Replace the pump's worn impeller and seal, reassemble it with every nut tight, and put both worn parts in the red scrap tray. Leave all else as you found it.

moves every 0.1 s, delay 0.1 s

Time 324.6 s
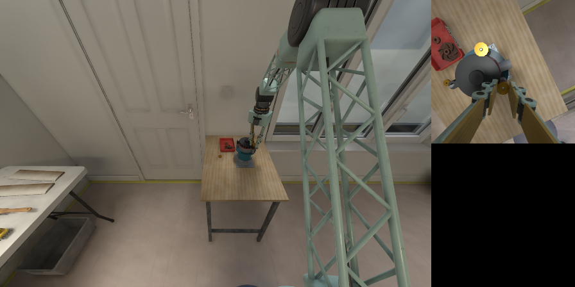C538 R566651450500600500575500434027e559491360

R500499500500542500500
R500499500500543500500
R500499500500543500500
R500499500500542500500
R500499500500542500500
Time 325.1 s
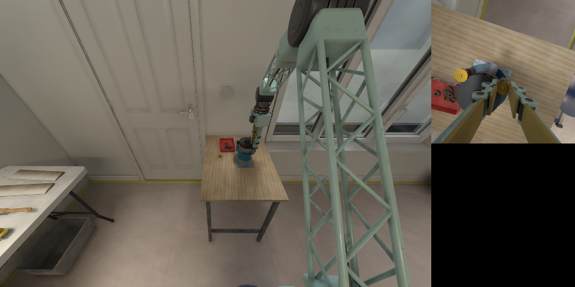C538 R566651450500600500508500400027e559491360

R500499500500542500500
R500499500500542500500
R500499500500542500500
R500499500500542500500
R500499500500542500500
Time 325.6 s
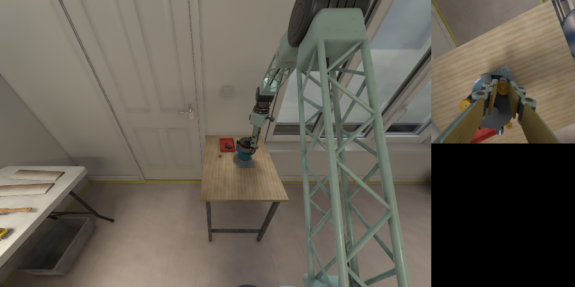C538 R566651450500600500437500422027e559491360

R500499500500543500500
R500500500500543500500
R500500500500539500500
R500499500500525500500
R500499500500510500500
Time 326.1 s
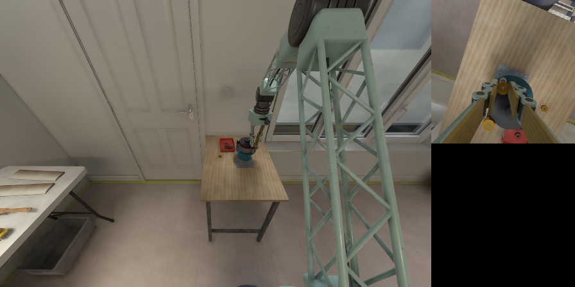C538 R566651450500600500401500484027e559491360

hold
hold
hold
hold
hold
R499498500
hold
hold
R500498500500500500510
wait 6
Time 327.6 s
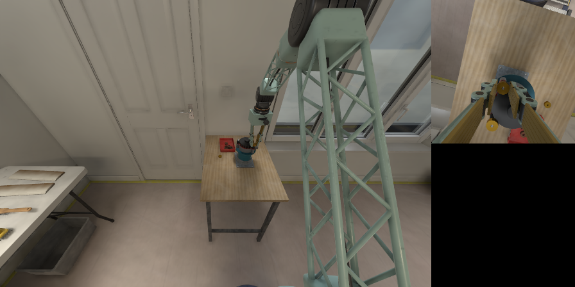C538 R566651450500600500401500487034e559491360

hold
R500500500500491500500
R500500500500474500500
R500500500500462500500
R500500500500458500500
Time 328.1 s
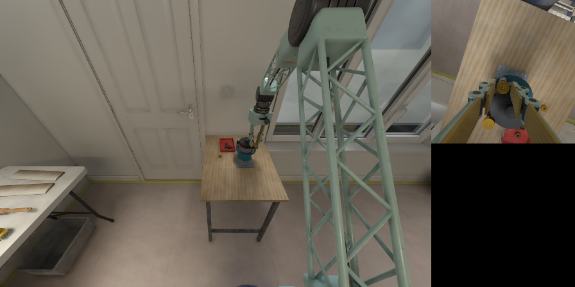C538 R566651450500600500404500472037e559491360

R500500500500458500500
R500500500500457500500
R500500500500458500500
R500500500500458500500
R500500500500458500500
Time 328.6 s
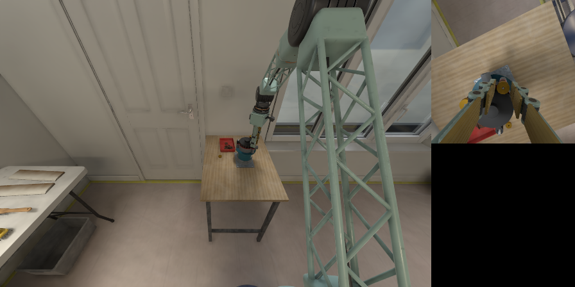C538 R566651450500600500450500413037e559491360

R500500500500458500500
R500500500500458500500
R500500500500458500500
R500500500500458500500
R500500500500458500500
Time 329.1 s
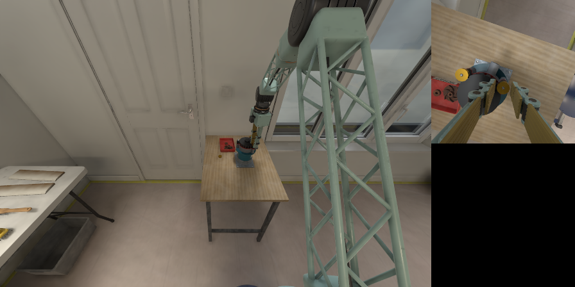C538 R566651450500600500524500403037e559491360

R500500500500457500500
R500500500500457500500
R500500500500458500500
R500500500500458500500
R500500500500458500500
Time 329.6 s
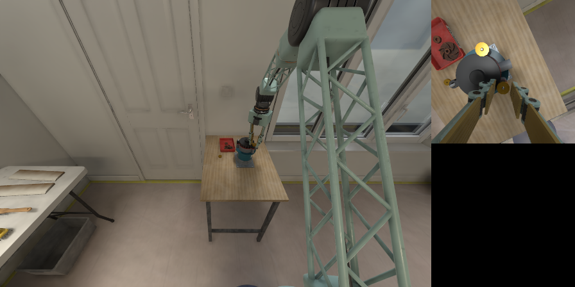C538 R566651450500600500585500447037e559491360

R500500500500458500500
R500500500500458500500
R500500500500458500500
R500500500500458500500
R500500500500458500500
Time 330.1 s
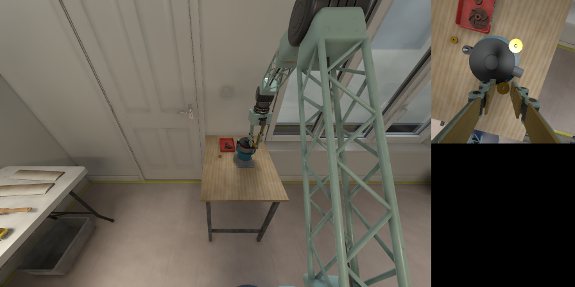C538 R566651450500600500598500520037e559491360

R500500500500458500500
R500500500500458500500
R500500500500458500500
R500500500500458500500
R500500500500458500500
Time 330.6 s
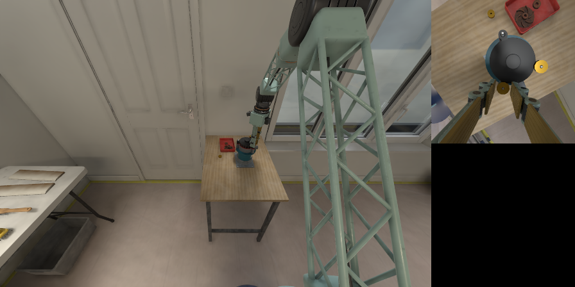C538 R566651450500600500557500582037e559491360

R500500500500458500500
R500500500500458500477
R500500500500470500500
R500500500500486500500
hold
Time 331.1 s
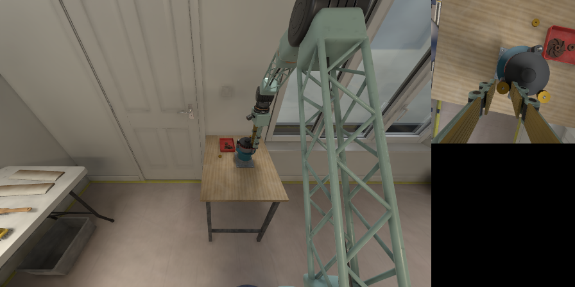C538 R566651450500600500490500599033e559491360

hold
hold
R500500500500501500500
R500500500500513500500
R500500500500530500500
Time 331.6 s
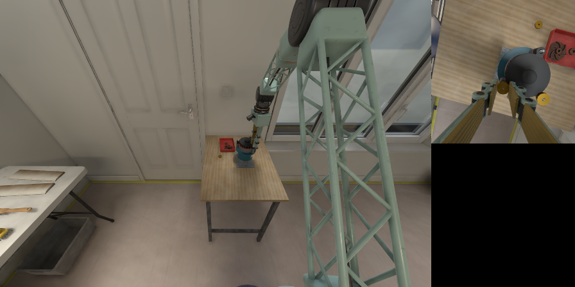C538 R566651450500600500488500599027e559491360

R500500500500540500500
R500500500500543500500
R500500500500543500500
R500500500500543500500
R500500500500543500500
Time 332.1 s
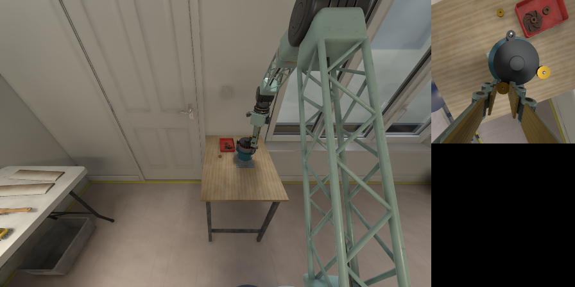C538 R566651450500600500557500582027e559491360

R500500500500543500500
R500500500500543500500
R500500500500544500500
R500500500500544500500
R500500500500543500500
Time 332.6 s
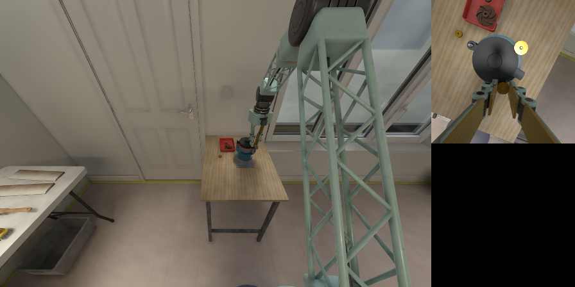C538 R566651450500600500598500518027e559491360

R499500500500543500500
R499500500500543500500
R499500500499543500500
R500500500499543500500
R500500500500543500500
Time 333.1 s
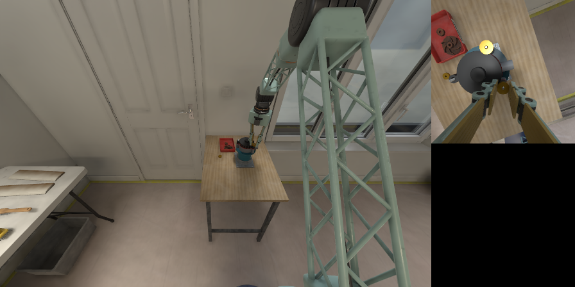C538 R566651450500600500582500443027e559491360

R499500500500544500500
R499500500500544500500
R499500500500543500500
R499500500500543500500
R499500500500543500500
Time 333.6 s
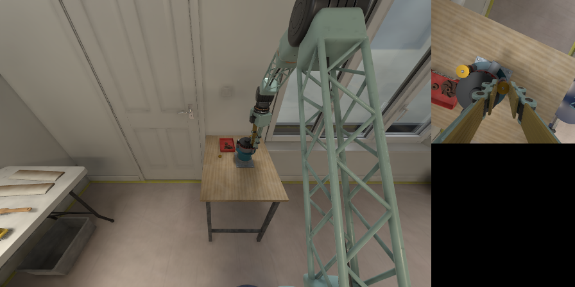C538 R566651450500600500518500402027e559491360

R499500500500543500500
R499500500500543500500
R499500500500543500500
R499500500500544500500
R499500500500544500500
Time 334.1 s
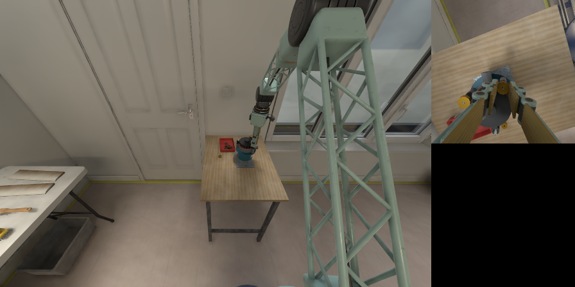C538 R566651450500600500444500417027e559491360

R499500500500532500500
R499500500500515500500
hold
hold
R499500500500502500513
hold
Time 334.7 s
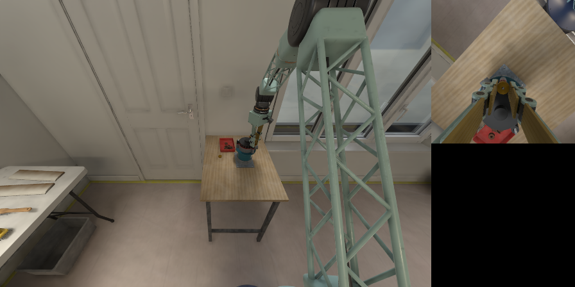C538 R566651450500600500419500441027e559491360

hold
R500500500
hold
hold
R500496500500498500500
